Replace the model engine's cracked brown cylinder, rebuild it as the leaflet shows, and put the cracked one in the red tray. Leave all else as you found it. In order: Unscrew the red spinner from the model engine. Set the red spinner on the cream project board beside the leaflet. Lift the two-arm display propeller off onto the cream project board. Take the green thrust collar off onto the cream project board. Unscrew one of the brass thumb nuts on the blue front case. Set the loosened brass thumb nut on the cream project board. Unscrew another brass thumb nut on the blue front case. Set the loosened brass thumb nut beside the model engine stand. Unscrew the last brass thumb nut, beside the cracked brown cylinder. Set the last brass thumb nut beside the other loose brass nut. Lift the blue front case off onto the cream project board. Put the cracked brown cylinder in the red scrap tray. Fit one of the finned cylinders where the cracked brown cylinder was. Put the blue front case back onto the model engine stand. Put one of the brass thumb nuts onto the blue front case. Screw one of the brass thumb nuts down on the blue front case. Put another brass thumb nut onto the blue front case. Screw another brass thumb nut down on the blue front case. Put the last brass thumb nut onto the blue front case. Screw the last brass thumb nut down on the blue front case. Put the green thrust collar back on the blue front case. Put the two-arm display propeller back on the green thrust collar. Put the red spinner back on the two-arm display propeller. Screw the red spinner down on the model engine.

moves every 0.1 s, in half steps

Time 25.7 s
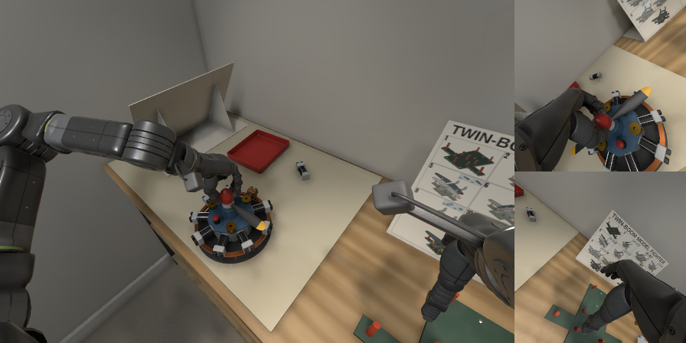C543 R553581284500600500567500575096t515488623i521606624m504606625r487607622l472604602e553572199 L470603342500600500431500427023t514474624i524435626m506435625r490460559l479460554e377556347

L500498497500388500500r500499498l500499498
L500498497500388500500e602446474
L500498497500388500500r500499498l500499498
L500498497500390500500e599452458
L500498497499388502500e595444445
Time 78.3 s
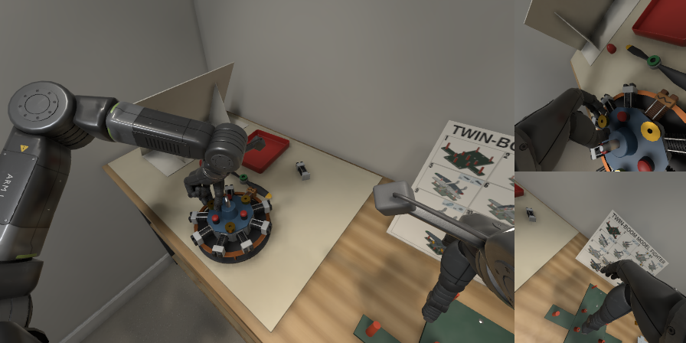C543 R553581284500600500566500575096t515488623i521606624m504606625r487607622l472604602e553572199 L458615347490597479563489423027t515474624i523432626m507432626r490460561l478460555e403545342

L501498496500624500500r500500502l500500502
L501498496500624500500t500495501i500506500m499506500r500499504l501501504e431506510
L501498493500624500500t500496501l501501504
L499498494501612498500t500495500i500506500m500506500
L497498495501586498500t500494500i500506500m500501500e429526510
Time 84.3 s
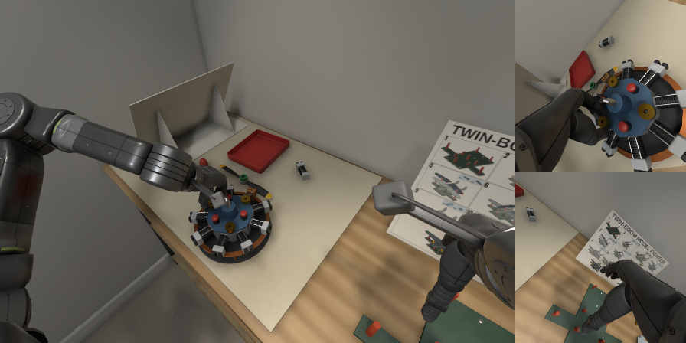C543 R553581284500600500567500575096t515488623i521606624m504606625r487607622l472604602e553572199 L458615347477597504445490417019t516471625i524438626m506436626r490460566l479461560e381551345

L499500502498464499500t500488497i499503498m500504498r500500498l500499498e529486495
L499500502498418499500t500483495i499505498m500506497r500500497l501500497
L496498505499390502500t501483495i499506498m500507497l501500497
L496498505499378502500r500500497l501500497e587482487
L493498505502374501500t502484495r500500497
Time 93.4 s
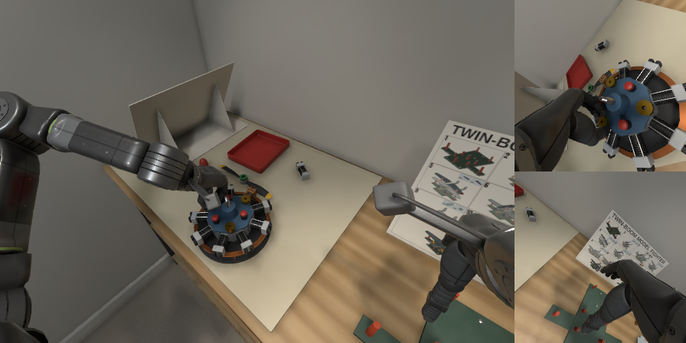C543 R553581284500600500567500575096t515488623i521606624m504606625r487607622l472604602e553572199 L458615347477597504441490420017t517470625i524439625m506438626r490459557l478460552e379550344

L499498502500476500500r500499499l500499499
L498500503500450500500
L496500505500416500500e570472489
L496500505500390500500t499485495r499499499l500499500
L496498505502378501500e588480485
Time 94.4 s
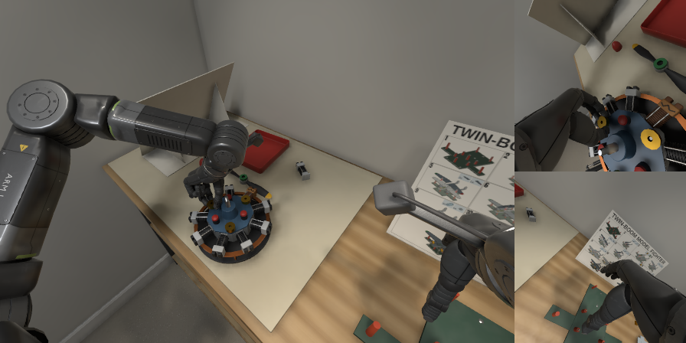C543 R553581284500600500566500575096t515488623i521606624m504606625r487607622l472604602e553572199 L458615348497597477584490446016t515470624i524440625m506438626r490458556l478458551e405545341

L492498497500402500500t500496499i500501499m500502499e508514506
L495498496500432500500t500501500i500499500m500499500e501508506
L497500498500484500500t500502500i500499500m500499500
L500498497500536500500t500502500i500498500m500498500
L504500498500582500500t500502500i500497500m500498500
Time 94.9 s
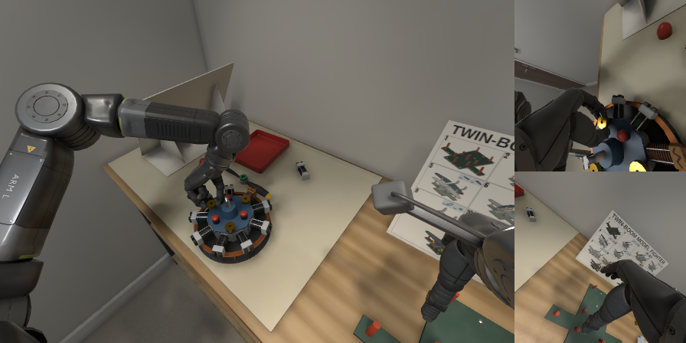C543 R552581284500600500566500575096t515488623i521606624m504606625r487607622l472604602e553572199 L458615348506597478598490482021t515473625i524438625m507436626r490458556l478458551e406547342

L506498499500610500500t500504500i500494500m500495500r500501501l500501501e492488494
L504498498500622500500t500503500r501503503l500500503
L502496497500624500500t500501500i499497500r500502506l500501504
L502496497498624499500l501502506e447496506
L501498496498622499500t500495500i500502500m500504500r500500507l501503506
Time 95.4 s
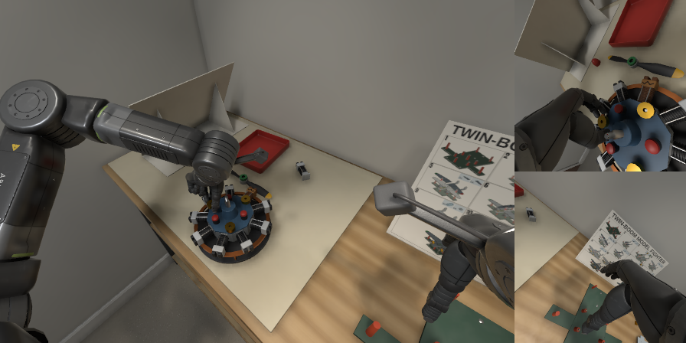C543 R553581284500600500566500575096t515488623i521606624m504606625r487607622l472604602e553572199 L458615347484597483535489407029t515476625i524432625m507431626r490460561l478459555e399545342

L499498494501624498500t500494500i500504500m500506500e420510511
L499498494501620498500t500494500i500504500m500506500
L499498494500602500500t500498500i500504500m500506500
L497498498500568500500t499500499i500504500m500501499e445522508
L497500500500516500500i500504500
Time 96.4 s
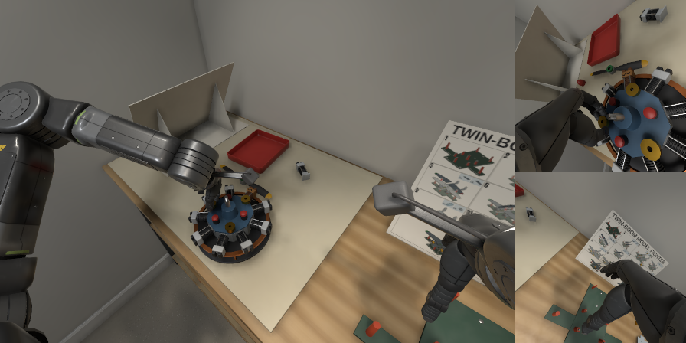C543 R553581284500600500567500575096t515488623i521606624m504606625r487607622l472604602e553572199 L458615347479597490500490401018t514471624i524437625m507439626r490460564l479461558e395545342

L495498503500372500500t504487496i499505498m499507497r500500497e564496490
L495498503500374500500t504485496i499506499r500500497l500500498
L494498501500374500500m500507497r500500497l500500498
L494498501500378500500t502489497i499505499m500505498e523514503
L494498501499396502500t501497499i500502499m500502499r500500501l501500500
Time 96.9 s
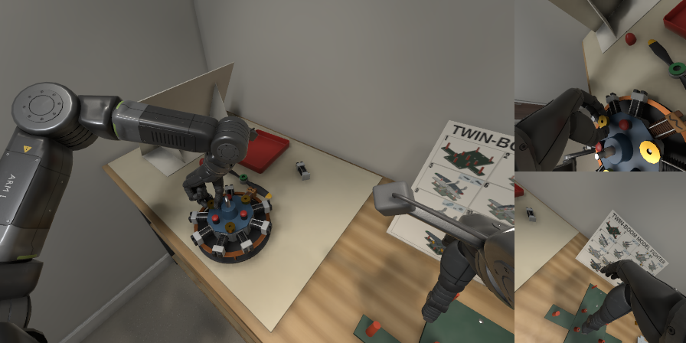C543 R553581284500600500567500575096t515488623i521606624m504606625r487607622l472604602e553572199 L458615347502597477592489463017t515470624i523437625m506439625r490460559l479461554e405546342

L494498501499428502500t500501500i500500499m500499500l500500502
L497498500500480500500t500502500i500499500m500499500
L500498500501534498500t501502500i500498500m500498500l500500501
L503498500500580500500t501502500i500497500m500498500e502490494
L504498498500608500500t500503500i500497500m500497500
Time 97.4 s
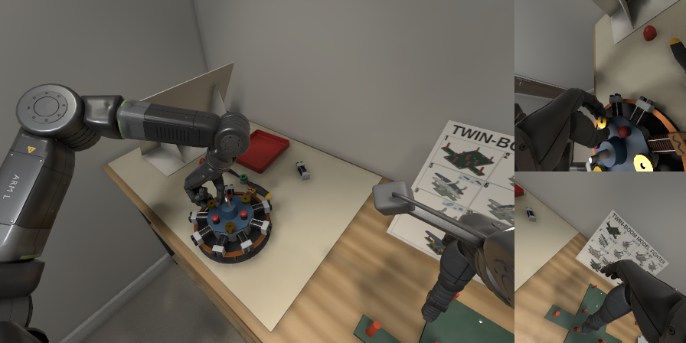C543 R553581284500600500567500575096t515488623i521606624m504606625r487607622l472604602e553572199 L458615348504597477596490474022t514473624i524435625m506437626r490460561l479461555e406547342

L504498498500622500500t500502500
L502498497500626500500t500501500i500501500m500498500e463492501
L502498497500624500500i500499500m500497500r500500502l500500502
L501498496500624500500t501497500i500501500m500503499r500500505l500500504e435500508
L499498494500622500500t501495500i500504500m500506499
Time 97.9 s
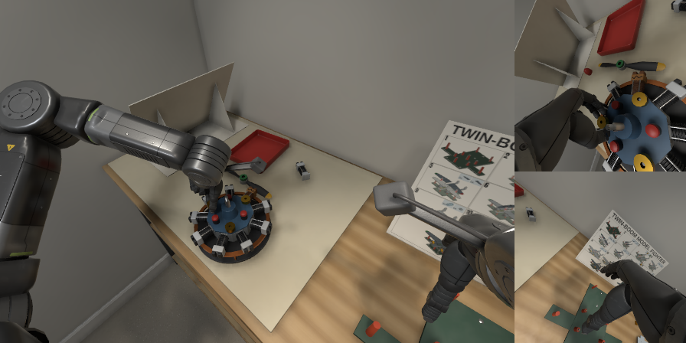C543 R553581284500600500567500575096t515488623i521606624m504606625r487607622l472604602e553572199 L458615347480597487514490401026t515474624i524433625m506433625r491460563l479461557e396545342

L498496493500620500500t500495500i500504500m500505500e413520513
L497498495500600500500t500501500i500504500m500504500
L498498496501570498500t500499500i500499500m501500500
L500500497498516499500t500493498i500502499m500502498r500500499l500500499
L500498500498464499500t501487497i499504499m500504498r500500497l500500497e529486495
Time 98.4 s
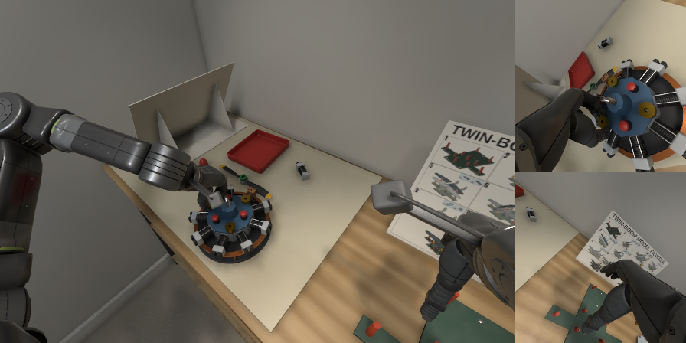C543 R552581284500600500567500575096t515488623i521606624m504606625r487607622l472604602e553572199 L458615347477597503447490416020t515472624i524436625m506437625r490460566l479461559e380550345

L500498503500418500500i499505499m500505498
L499498504500390500500t501491498i499503500r500500497l501499497e585472486
L496498505500378500500t502490497i500503499m500505498r500500497l501499498
L496498505500374500500t503488497i500504499m500506498l501499498e578492488
L495498503500374503500t503486496r500500497l500500498
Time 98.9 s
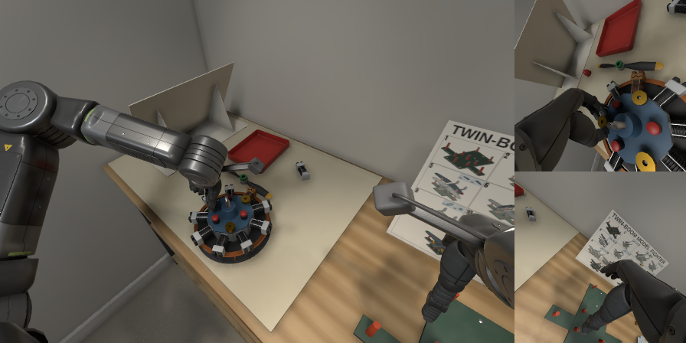C543 R553581284500600500567500575096t515488623i521606624m504606625r487607622l472604602e553572199 L458615347484597484532489406018t514470624i524438625m506438625r491460561l479460555e398545342

L493496502499372502500l500500498e553504494
L493498502500374500500i499505498m499508497r499500497l500500498
L493498499500376500500t503489498i499504499m499506498
L493498499499398502500t501497499i500501499m500502499r500500501l500500501
L494498501499424502500t500501500i500499500m501499500e503506502
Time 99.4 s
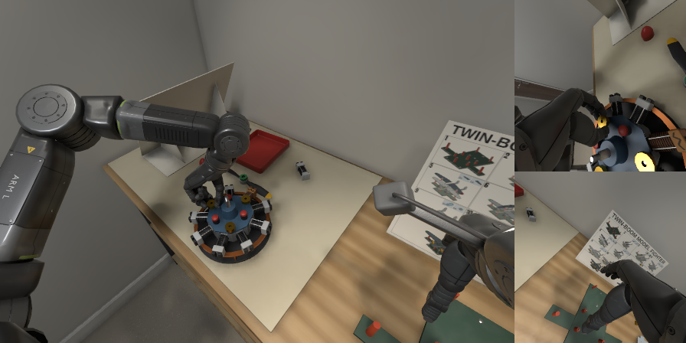C543 R553581284500600500567500575096t515488623i521606624m504606625r487607622l472604602e553572199 L458615347504597477595489472017t514470624i524437625m506438625r490460558l479459552e405548342

L497498500500458500500t500502500i500499500m501498500
Lt500502500i500498501m500498500
L498498499500496500500t500502500i500497500m500498500
Lt500502500i500497500m500498500
Lm500498500
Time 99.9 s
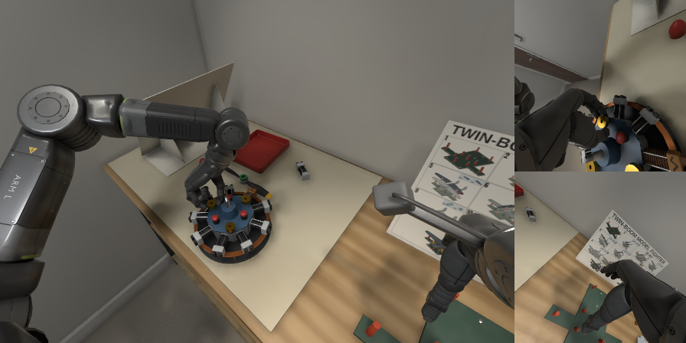C543 R553581284500600500567500575096t515488623i521606624m504606625r487607622l472604602e553572199 L458615348509597479599490498024t514473624i524434625m507434625r491460560l479460554e405548342

L498498499500514500500i500498500m500498500r500500502l500500501
L498498499500538500500t501501500r500499504l501502503
L500498500500568500500
L501498498500598500500r499499503l500501503
L504496498500616500500r499500502e485488496
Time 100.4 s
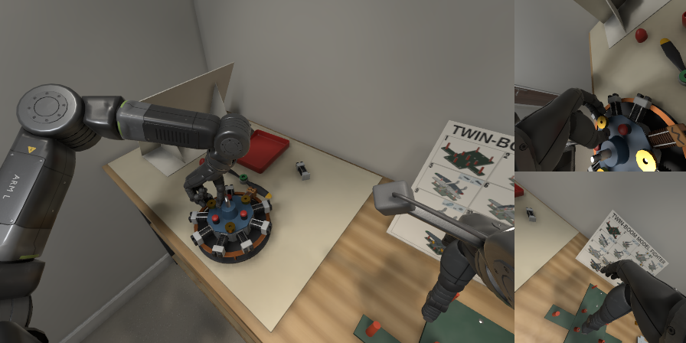C543 R553581284500600500567500575096t515488623i521606624m504606625r487607622l472604602e553572199 L458615348500597477589490456027t515474624i524432625m507432625r490459564l479461557e405547342

L504496495501624498500r500500502l500500502
L502498497500624500500e455490502
L501498496500624500500r500500501
L501498496500622500500t500496500i500504500m500505500e431506510
L501498493498626499500
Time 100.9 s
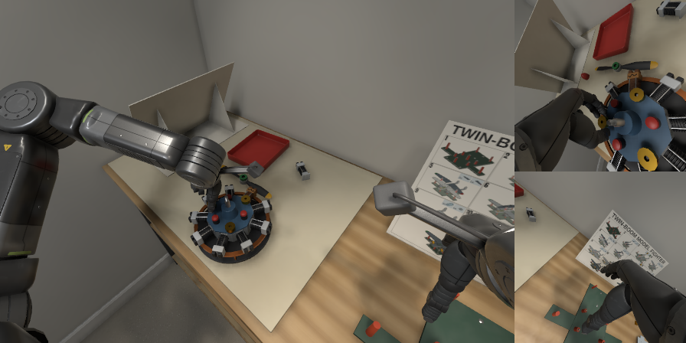C543 R553581284500600500566500575096t515488623i521606624m504606625r487607622l472604602e553572199 L458615347480597487514490401027t515474624i524432625m507432625r490460566l479461559e393546343

L498498493500610500500t500496500i500504500m500505500e416524513
L497498495501586498500t500496500i500504500
Lt500501500i500504500m500500499
L499500502500492500500t500499499i499500500m500501499
L500500503499440502500t500493498i499502499m500504499r500500499e552478492
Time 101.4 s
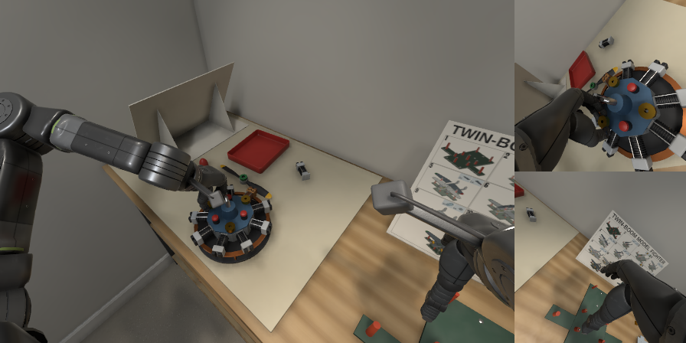C543 R552581284500600500567500575096t515488623i521606624m504606625r487607622l472604602e553572199 L458615347477597502449490414021t515472624i524437625m507437625r490460566l479461559e381550345

L499498504499402502500t501487496i499504498m499506498r500500497l500499498
L498496503500382500500t502484496i499506498m499507498l501500497e588474485
L495496503500376500500r500500497l501499497
L495496503500374500500r500500497l501499498e573494489
L493498502502374501500t502487496m500507497l500500498
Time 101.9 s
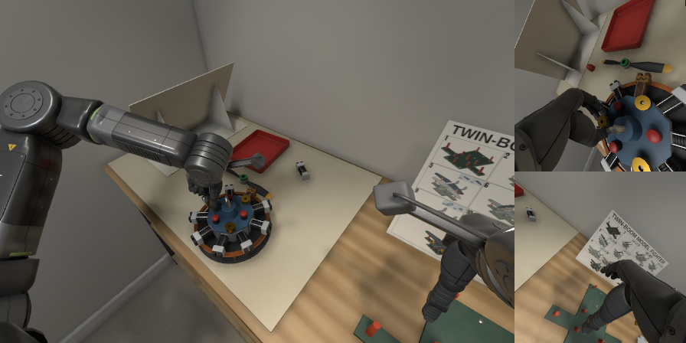C543 R553581284500600500567500575096t515488623i521606624m504606625r487607622l472604602e553572199 L458615347486597481542489410017t515470624i524438625m506438625r490460562l479460556e399545342

L493498502502374501500t501491498i499503500m500505498r500500497l500500498
L492498501500374500500t501490497i499503499l500500498e527512501
L493498499500390500500t501495499i500502499m500503499r500500499l500500499
L493498499500414500500t500499500i500500499m500501500r500500502l500500501
L496498499t500501500i500499500m500499500r500500502
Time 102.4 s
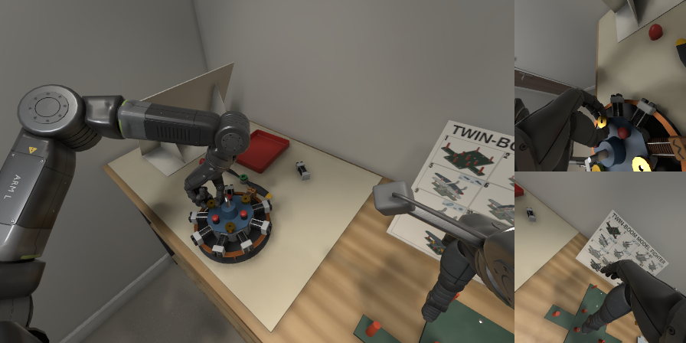C543 R553581284500600500567500575096t515488623i521606624m504606625r487607622l472604602e553572199 L458615347507597478598490486019t515471624i524437625m506437625r490460560l479460554e405548342

L497498500500510500500t500501500i500498500m500498500
L501498498500560500500t500502500m500498500
L504498498500598500500t500502500i500497500m500497500e499490494
L504498498500618500500i500498500
L502496497500624500500m500497500r500500501l501500502e471486498
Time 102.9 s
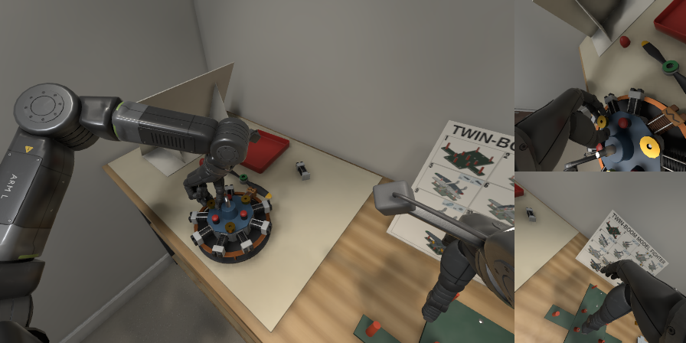C543 R553581284500600500567500575096t515488623i521606624m504606625r487607622l472604602e553572199 L458615347495597477578490438025t515474624i524434625m506434625r490460561l478460555e404547342

L502498497500624500500i500498501r500500502l500500502
L502498497500624500500l500500503e442494505
L501500496500624500500t500494500i500503501m500505500r500500504l500501503
L499498494500624500500i500505500
L498498493500612500500i500506500m500505500e413524513
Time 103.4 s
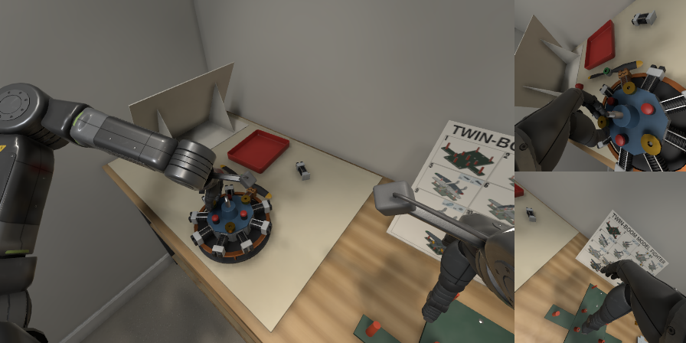C543 R553581284500600500566500575096t515488623i521606624m504606625r487607622l472604602e553572199 L458615347477597494481489402021t515471625i524435626m506436626r490460565l478461559e389547344

L497498495501588498500t500501500i500507500m500505500
L497498498501544498500t500497499i500502499m500501499
L497498500498488499500t500491498i499504498m500502498r500500499
L499500502497438500500t501485496i499506497m500504498r500500497l501499498
L500498503499402502500t501484495i498508497m500506498e577472489
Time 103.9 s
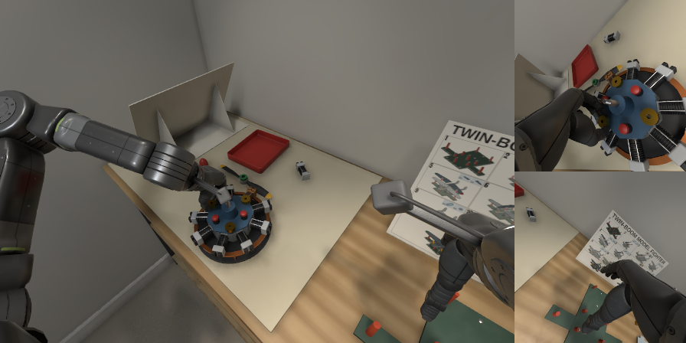C543 R552581284500600500567500575096t515488623i521606624m504606625r487607622l472604602e553572199 L458615347477597498462489408018t514470625i524437625m506438625r490460565l479461559e384549345

L499498504500384500500r500500497l501499497
L496496505502376501500t503485496r500500497e582484486
L495498503500374500500t504485496r500500497l500500498
L495498503500372500500r500500497l500500498e559502493
L493498502500372500500
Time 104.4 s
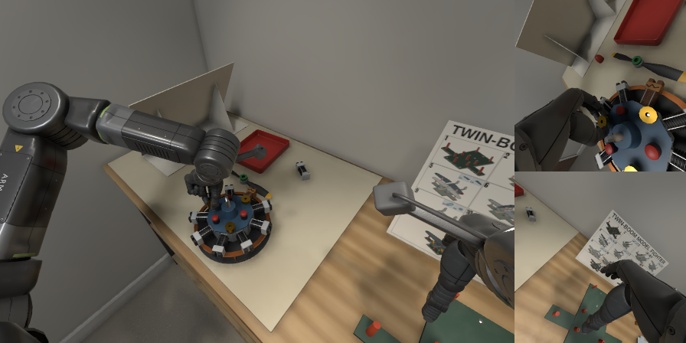C543 R553581284500600500567500575096t515488623i521606624m504606625r487607622l472604602e553572199 L458615347488597480552489415017t514470624i523438625m506439625r490460561l479460555e402546342

L492496501499374502500r500499497l500499498
L493498499499388502500t502492498i500504499m500502499r500500499l500500499e516512502
L494498501499410502500t499500500i500501500m500499500r500500501l500500501
Lt499501500i500499500
L497498500500508500500t500502500i499498500m500499500
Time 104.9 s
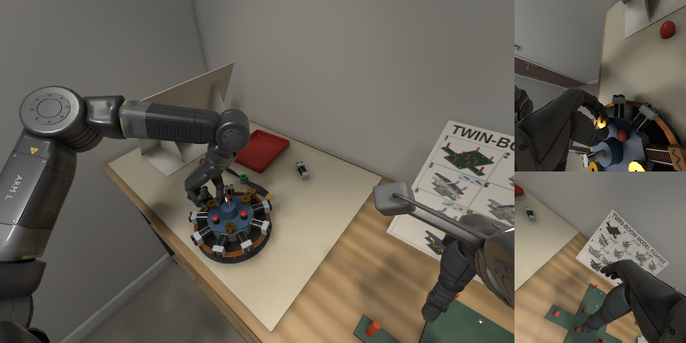C543 R553581284500600500567500575096t515488623i521606624m504606625r487607622l472604602e554572199 L458615348508597478599490491020t513472625i524437625m506437625r491460560l479460554e405548343

L500498500500560500500t501502500i500498500m500498500
L503498500500598500500t501502500i500497500m500497500e499490494
L504498498500618500500t501503500m500497500
L504496495501622498500t501502500i500498500m500497500r500500502l500500501e473488499
L504498495498622499500r500500503l501501502
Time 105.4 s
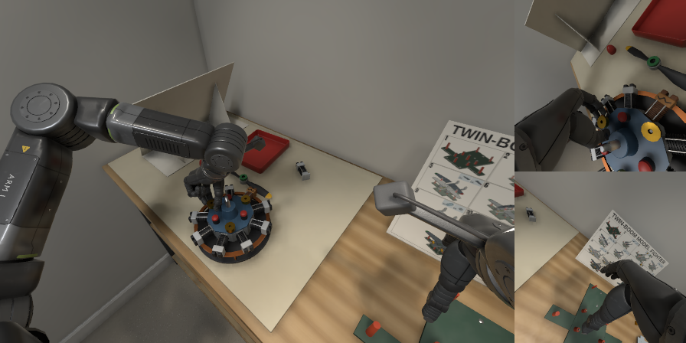C543 R553581284500600500566500575096t515488623i521606624m504606625r487607622l472604602e553572199 L458615347490597479563490423027t514475625i524433625m506434625r491460560l478460555e403546342

L501498496500624500500i500499500m500498500r499499503l500501504e444498507
L501500496500624500500t501493500i500505500m500504500r499500504l500501504
L499498494500624500500t500494500i500505500l500500503e414514511
L499496494500612500500t500494500i500505500m500505500
L497498495501588498500t500500499m500505500
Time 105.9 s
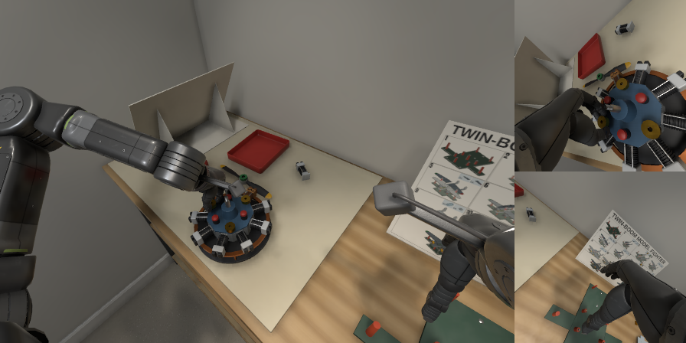C543 R553581284500600500566500575096t515488623i521606624m504606625r487607622l472604602e553572199 L458615347476597498463489408020t515471625i524436626m506436625r490460566l478461560e385549344

L497498498501558498500t500497499i500501500m500501500
Lt500492498i499503499m500502499r500500499l500500499
Lt500486497i499506498m500504498r500500497l501500497
Lt500486496
L498498499498500499500t500489497i500505498r500500497l501499497
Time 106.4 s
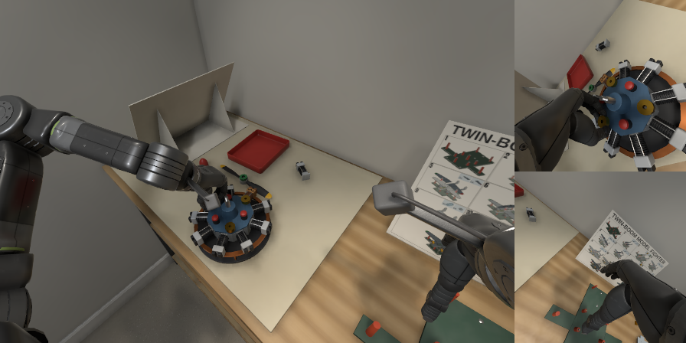C543 R553581284500600500567500575096t515488623i521606624m504606625r487607622l472604602e553572199 L458615347477597505441490420018t516470625i523437625m506437625r490460564l479461558e378552345

Lr500500497l501499497
hold
L500498500500496500500i499504499r500499497l500500498
L500498500500476500500e522482495
L499498502500450500500r500499497l500500498
